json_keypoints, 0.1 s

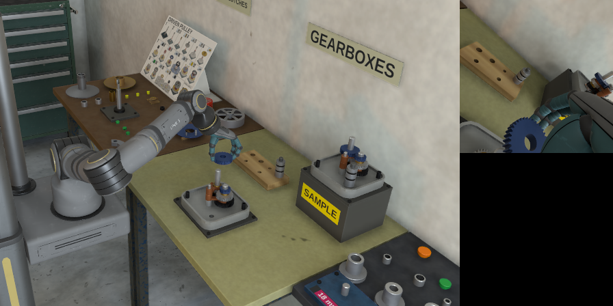R 454 -132 175, 0 0 -100, 98 -19 0, 47, tips 13 8 105, 20 67 105, 5 68 105. Base. Camera -259 -1198 947, 49 71 -51, 84 -53 6
{"arm": {"points": [454.9, -131.5, 295.2, 421.4, -125.4, 175.4, 487.3, -138.0, 175.1], "thumb": [13.1, 7.9, 104.9], "index": [20.1, 67.4, 105.4], "middle": [5.5, 68.1, 104.9]}, "base": [0.0, 0.0, 0.000]}

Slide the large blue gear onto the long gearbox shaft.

{"arm": {"points": [450.5, -127.3, 294.0, 424.1, -122.6, 174.2, 475.8, -132.4, 173.9], "thumb": [12.9, 17.8, 103.8], "index": [20.0, 62.2, 104.6], "middle": [5.4, 62.8, 104.0]}, "base": [-0.2, 0.0, 0.000]}
